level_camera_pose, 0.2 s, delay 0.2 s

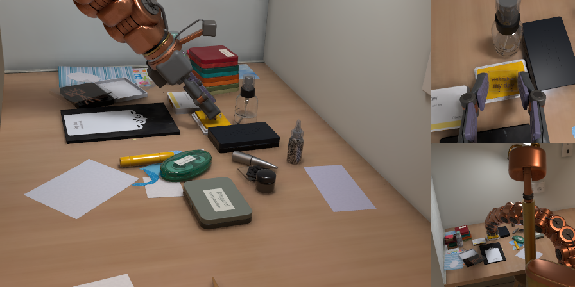R 11 443 1044, 64 76 11, 17 0 -99, 41. Camera 1236, 2 45 89, 100 -5 0
R503611511564576511517500401041

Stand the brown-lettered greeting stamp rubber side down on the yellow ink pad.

R503613511564576511517500401033
